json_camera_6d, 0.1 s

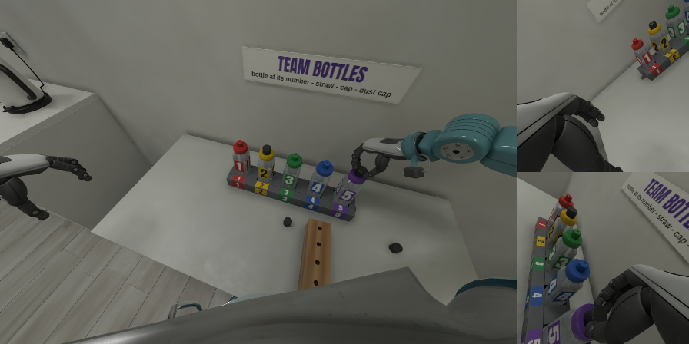R 310 -8 517, 0 62 79, -43 -71 56, 24, tips 16 26 124, 21 64 125, 4 65 125. L -428 48 379, 0 62 79, -26 76 -60, 85, tips 15 3 124, 21 -97 125, 4 -97 125. Base. Camera 620, 0 -62 -78
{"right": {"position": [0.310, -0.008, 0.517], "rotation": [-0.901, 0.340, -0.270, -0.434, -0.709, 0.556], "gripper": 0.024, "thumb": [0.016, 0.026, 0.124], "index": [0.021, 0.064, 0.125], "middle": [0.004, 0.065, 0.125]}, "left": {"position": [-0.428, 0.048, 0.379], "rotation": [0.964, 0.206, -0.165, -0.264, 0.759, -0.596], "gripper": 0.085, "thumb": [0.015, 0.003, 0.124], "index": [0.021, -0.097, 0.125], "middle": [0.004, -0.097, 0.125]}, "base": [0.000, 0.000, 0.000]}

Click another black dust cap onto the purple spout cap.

{"right": {"position": [0.310, -0.006, 0.519], "rotation": [-0.901, 0.340, -0.270, -0.434, -0.708, 0.557], "gripper": 0.025, "thumb": [0.016, 0.026, 0.124], "index": [0.021, 0.066, 0.125], "middle": [0.004, 0.067, 0.125]}, "left": {"position": [-0.428, 0.048, 0.379], "rotation": [0.964, 0.206, -0.165, -0.264, 0.759, -0.596], "gripper": 0.085, "thumb": [0.015, 0.003, 0.125], "index": [0.021, -0.097, 0.125], "middle": [0.004, -0.097, 0.125]}, "base": [0.000, 0.000, 0.000]}
